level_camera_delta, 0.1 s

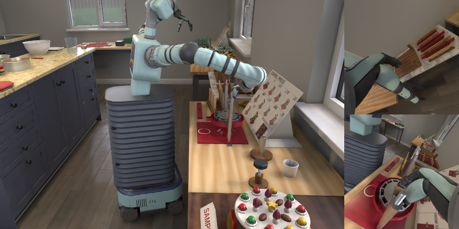R 261 442 1192, -40 91 6, 9 -2 100, 5, tips 13 28 104, 19 45 105, 4 46 106. L 92 200 2122, 0 100 0, -98 0 -20, 81, tips 13 10 103, 18 -89 104, 3 -90 105. Base. Camera 629, -1 39 92, 100 2 0

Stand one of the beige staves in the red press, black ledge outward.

R501505501500500500495t501514495i499491496m500494497 L500500500500500500500 B500500500
